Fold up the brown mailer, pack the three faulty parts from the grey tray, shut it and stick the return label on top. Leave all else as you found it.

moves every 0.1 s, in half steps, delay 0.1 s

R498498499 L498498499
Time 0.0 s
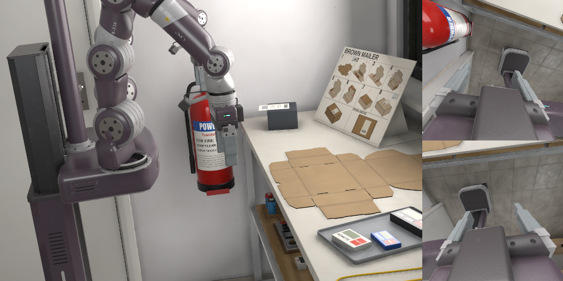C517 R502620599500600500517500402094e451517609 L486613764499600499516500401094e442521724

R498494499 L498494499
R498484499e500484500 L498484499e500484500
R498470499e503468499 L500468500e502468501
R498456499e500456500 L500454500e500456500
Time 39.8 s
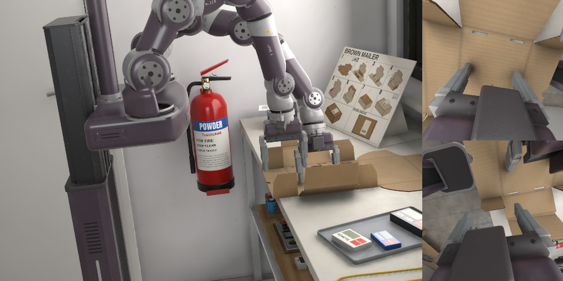C517 R539646641500600500600500506094e516523634 L565666661501595470400499495094e524556691

R502500501
R503502499
R504502500
hold
hold
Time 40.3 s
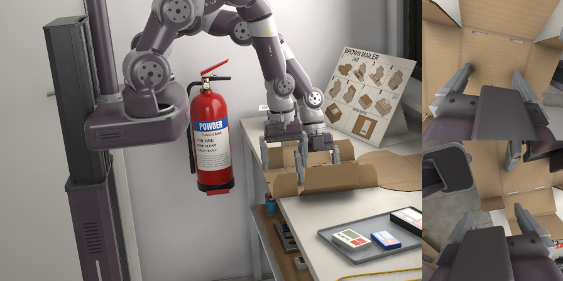C517 R539646641500600500600500505094e517523634 L565666661501595470400499495094e524556691

hold
R502550501
R503594504
R507576504 L496526500
R513528502
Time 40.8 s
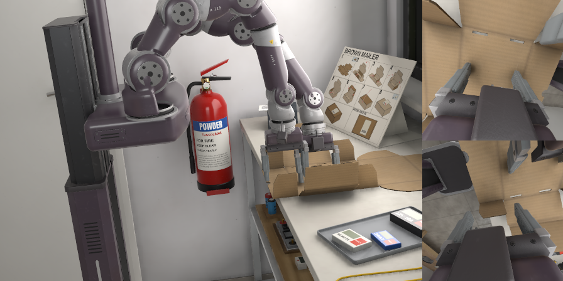C517 R539655641500600500600500505094e521531635 L565666661501595470400500495094e524556691

R515504501501500498500
R517500502
R517494502
R517486502
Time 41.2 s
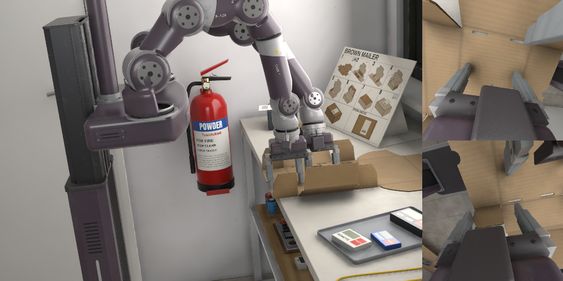C517 R542659641500600500600500505094e523535635 L565666661501596470400499495094e524556691

R521480502
R526478502
R532476503
R536474504
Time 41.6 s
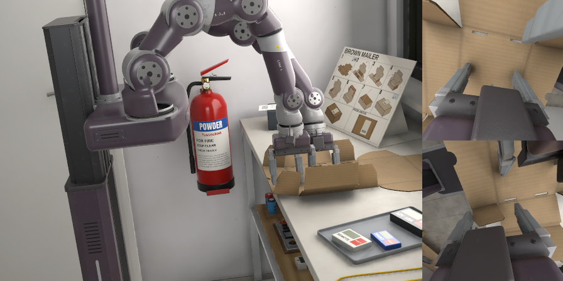C517 R544655641499600500600501505094e523533634 L565666661501596470400500495094e524556691

R542476505
R547482503
R552488503
R554492504
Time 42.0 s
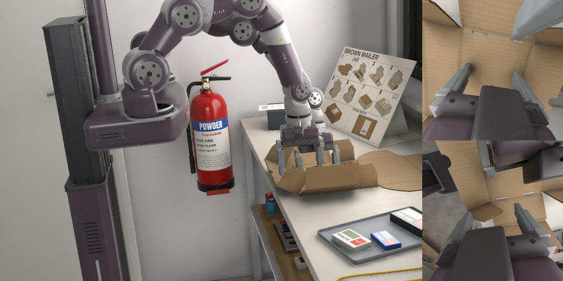C517 R550650642498600500600502505094e523530634 L565666661501596470400500494094e524556691

R554496504
R552504503
R549510504
R545516504
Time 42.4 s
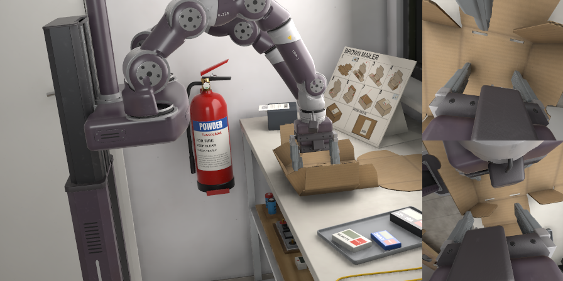C517 R560648643498600500600502505094e525533633 L565666661501596470400500494094e524556691

R537516502
R528514503 L495518502
R517510502e503510499 L496474509e498466504
L494422517
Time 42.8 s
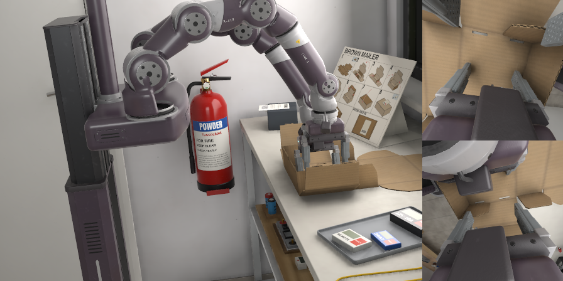C517 R568650643499600500600501505094e528537633 L565666661501596470400500494094e524556691

L495378520
L477380520
L453422510
L433478496
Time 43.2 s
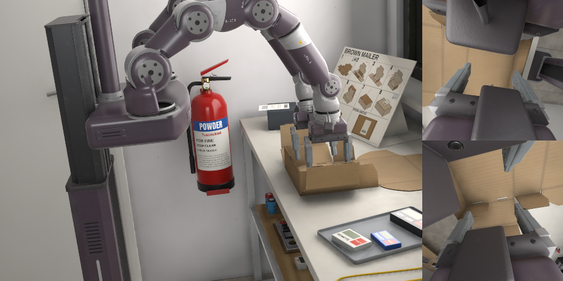C517 R569650644499600500600501505094e528537633 L563646665502595470400501495094e520537694

L448540483
L479582479
L502594483
L512580490
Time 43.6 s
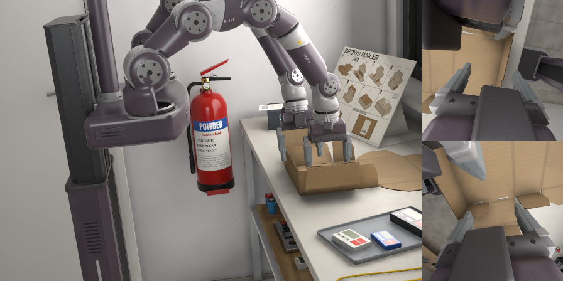C517 R568650644499600500600501505094e528537633 L554651662502596471400500495094e517537691

L516554495
L514532498
L508522502
L504518502
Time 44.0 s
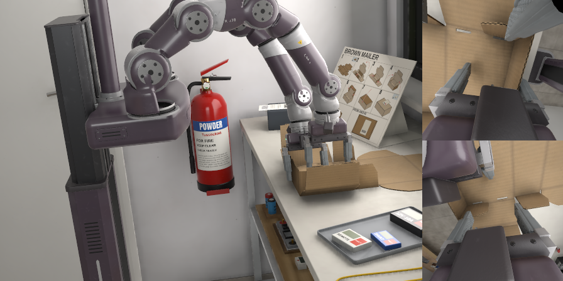C517 R569650644499600500600501505094e528537633 L557664661501596471400500495094e521549690

L500520500
L500524500
R502506501501500498500 L500526500
hold
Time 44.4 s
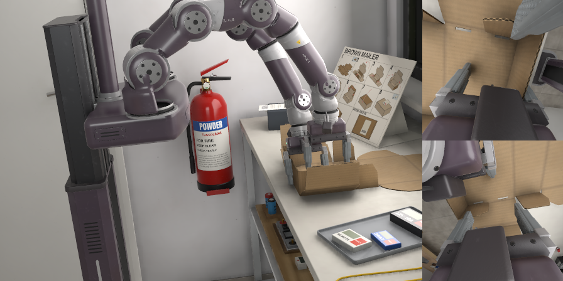C517 R568650644500600500600500505094e528537633 L557666661503595471400502495093e521552690

hold
hold
R502502501
R509482500500500496500 L497524501
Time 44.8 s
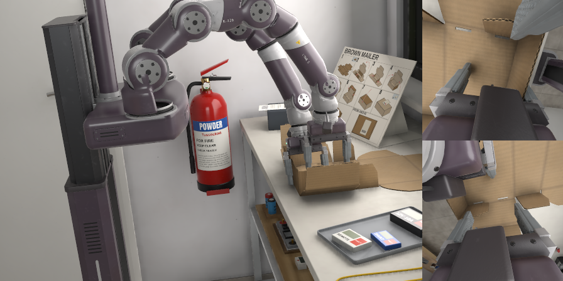C517 R568650644500600500600500506094e528538633 L557666661503596471400502495093e522552689

R524460501501500489500 L496526500
R559466502501500485500
R590486502502500483500
R609498500500500482500
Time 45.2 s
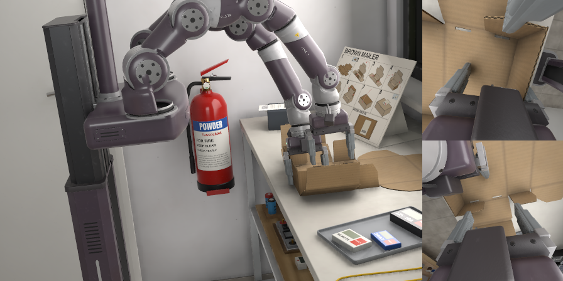C517 R574644644506600501600494506094e527534633 L558666661503596471400502495094e522552690

R605504500500500482500
R568534502500500487500
R526564502
R506580501
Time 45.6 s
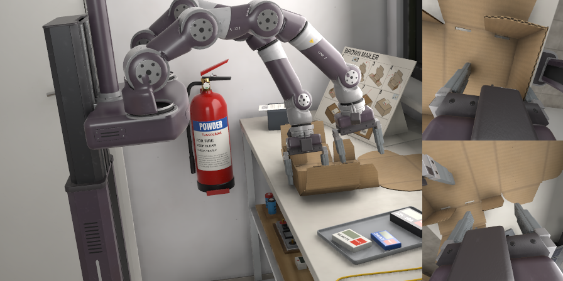C517 R593646644517599501598483506094e532545632 L558666661503596471400502495094e521552690

R500578500
R496552500
R491520500
R487502500
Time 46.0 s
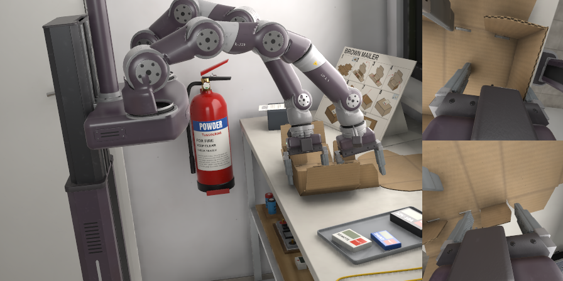C517 R593661644518598501598482506094e534556633 L558666661503596471400502495094e521552690

R485500499
R485494499
R483490498500500504500
R480486499
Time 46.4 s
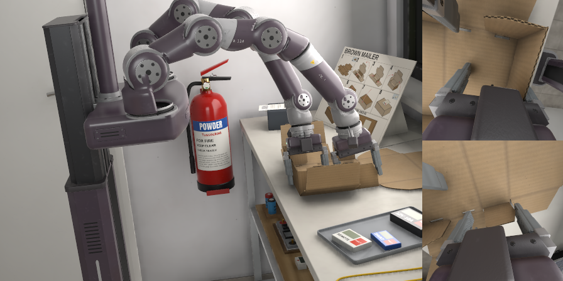C517 R590660644519598501598481506094e533553633 L558666661503596471400502495094e522552689

R476482499499500506500
R470480498499500511500
R463478498499500515500
R459480498498500517500
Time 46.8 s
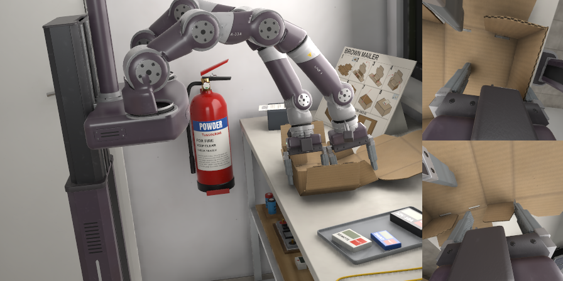C517 R587655644516599501599484506094e532548633 L558666661503596471400502495094e522552689

R457484497500500518500
R454488498499500520500
R453490497499500524500
R448494497499500524500
